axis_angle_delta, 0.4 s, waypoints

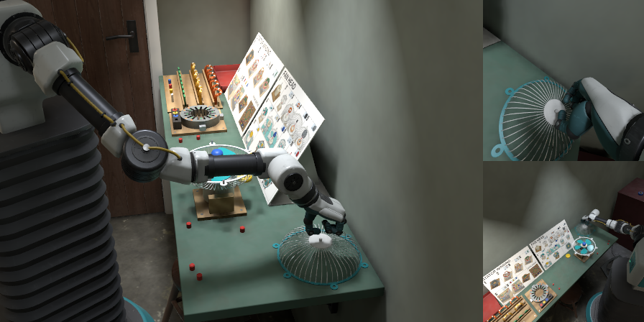R 440 -679 69, 0 1 -100, 87 -49 0, 7, tips 17 31 107, 18 63 108, 6 43 74, -10 40 66, -22 39 60. Base. Camera -350 -1303 848, 56 66 -50, 76 -65 -1

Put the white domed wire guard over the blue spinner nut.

position: -0.5 0.3 -2.5; rotation: -0.90 -0.43 0.00 0.4; thumb: 0.0 0.0 0.0; index: 0.0 0.0 0.0; middle: 0.0 0.0 -0.1; ring: 0.0 0.0 0.0; little: 0.0 0.0 -0.1
base: 0.0 0.0 0.0
